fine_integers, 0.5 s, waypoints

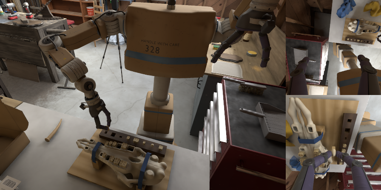R 351 -238 189, 5 31 -95, -99 17 0, 6, tips 0 -11 145, 0 12 146. L 341 227 575, 0 0 -100, 0 -100 0, 126, tips 0 75 146, 0 -74 147. Base. Camera 858 -9 806, -78 -9 -62, -15 99 3
35086,-23778,18903,-18562,22086,2934,628,0,-1105,14547,0,1183,14584,34088,22697,57542,-31395,-7,37,12610,0,7456,14602,0,-7405,14655,0,0,0

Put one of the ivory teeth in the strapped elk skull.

44617,-30114,20654,-18574,22101,2943,0,0,-397,14246,0,80,14182,34116,22666,57552,-31404,-8,39,12610,0,7456,14602,0,-7405,14655,11,8,1
